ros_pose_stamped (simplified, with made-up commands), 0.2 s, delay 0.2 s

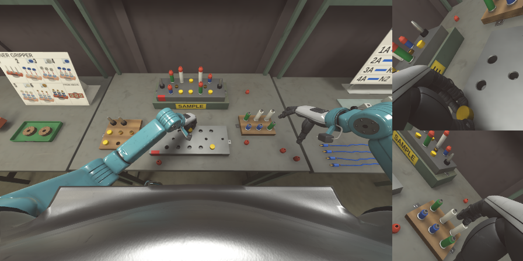R 360 -368 202, 0 0 -100, 98 20 0, 96, tips 15 -12 123, 23 106 124, 6 106 125. L 442 32 53, -2 0 -100, -86 51 2, 21, tips 16 -27 124, 25 -63 126, 6 -64 126. Base. Head 0 60. Camera 97 0 636, 50 0 -87, 0 -100 0
right_pose: {position: {x: 0.3601, y: -0.3676, z: 0.2016}, orientation: {x: 0.631, y: 0.775, z: 0.001, w: 0.001}}
right_gripper: {position: 0.0960}
right_thumb: {thumb_x: 0.0151, thumb_y: -0.0121, thumb_z: 0.1231}
right_index: {index_x: 0.0234, index_y: 0.1056, index_z: 0.1243}
right_middle: {middle_x: 0.0063, middle_y: 0.1063, middle_z: 0.1253}
left_pose: {position: {x: 0.4421, y: 0.0315, z: 0.0535}, orientation: {x: 0.496, y: -0.868, z: -0.004, w: 0.008}}
left_gripper: {position: 0.0209}
left_thumb: {thumb_x: 0.0158, thumb_y: -0.0275, thumb_z: 0.1243}
left_index: {index_x: 0.0247, index_y: -0.0628, index_z: 0.1257}
left_middle: {middle_x: 0.0062, middle_y: -0.0640, middle_z: 0.1257}
base: {forward: 0.0000, left: 0.0000, turn_left: 0.000}
head: {pan: -0.001, tilt: 1.046}

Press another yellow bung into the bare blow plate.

right_pose: {position: {x: 0.3601, y: -0.3674, z: 0.2013}, orientation: {x: 0.631, y: 0.776, z: 0.002, w: 0.000}}
right_thumb: {thumb_x: 0.0150, thumb_y: -0.0120, thumb_z: 0.1231}
right_index: {index_x: 0.0227, index_y: 0.1056, index_z: 0.1243}
right_middle: {middle_x: 0.0062, middle_y: 0.1063, middle_z: 0.1253}
left_pose: {position: {x: 0.4346, y: 0.0838, z: 0.0781}, orientation: {x: 0.527, y: -0.850, z: -0.004, w: 0.007}}
left_gripper: {position: 0.0442}
left_thumb: {thumb_x: 0.0148, thumb_y: -0.0168, thumb_z: 0.1243}
left_index: {index_x: 0.0243, index_y: -0.0760, index_z: 0.1256}
left_middle: {middle_x: 0.0063, middle_y: -0.0766, middle_z: 0.1256}
base: {forward: 0.0000, left: -0.0001, turn_left: 0.000}
